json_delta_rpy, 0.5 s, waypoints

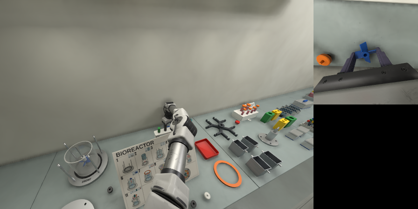R 828 -347 15, -2 0 -100, -25 97 0, 59. Base. Camera 253 -30 695, 78 -28 -56, -34 -94 0

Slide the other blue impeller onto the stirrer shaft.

{"arm": {"position": {"x": 0.6, "y": 0.0, "z": 46.3}, "grip": 0.44}, "base": {"forward": 0.0, "left": 0.1, "turn_left": 0.0}}
